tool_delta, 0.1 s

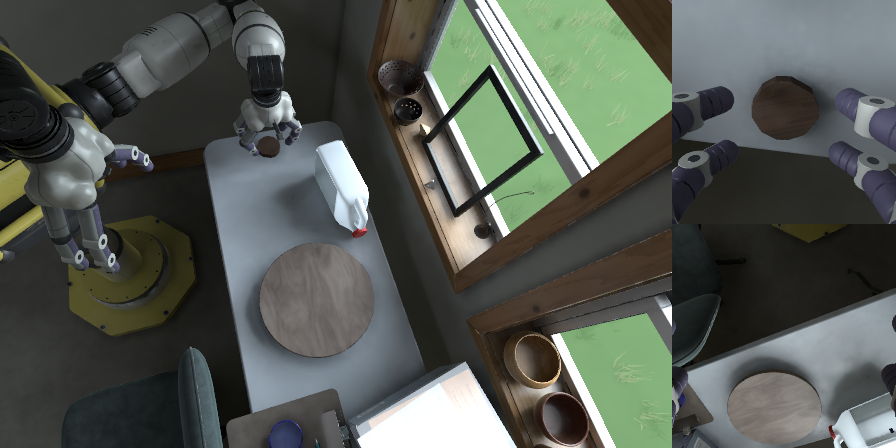R -388 751 345, 0 100 0, 9 0 100, 202, tips 29 -117 235, 29 116 235, -29 116 235, -29 -116 235. L -129 1106 801, -5 99 11, -91 0 -41, 95, tips 30 61 234, 29 -60 235, -29 -60 234, -29 60 235. Camera 1177, 8 91 40, 100 -9 0

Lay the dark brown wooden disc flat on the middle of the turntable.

R500500500500500500500 L493500501500498500501t500500500i500500500m500500500r500500500
